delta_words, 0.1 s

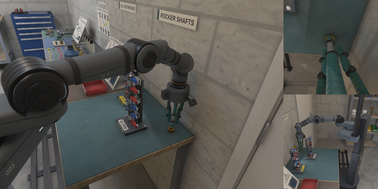R 167 547 666, 0 100 0, 19 0 98, 30. Base. Camera 608, 2 51 86, 100 -3 0

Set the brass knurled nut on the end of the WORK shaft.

R down 6 open 14 B500500500
